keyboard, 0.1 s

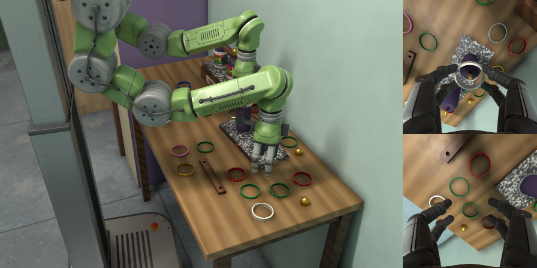R 169 717 874, -1 100 0, 33 0 94, 67, tips 18 -41 147, 18 42 146, -18 42 146, -18 -41 147. L 133 676 1156, 0 100 0, 60 0 80, 42, tips 19 29 146, 18 -29 146, -18 -29 146, -18 29 146. Base. Camera 1617, -1 58 82, 100 2 0

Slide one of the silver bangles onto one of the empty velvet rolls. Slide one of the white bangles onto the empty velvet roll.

R> a2 f11 s19 e1 x1 L> x15
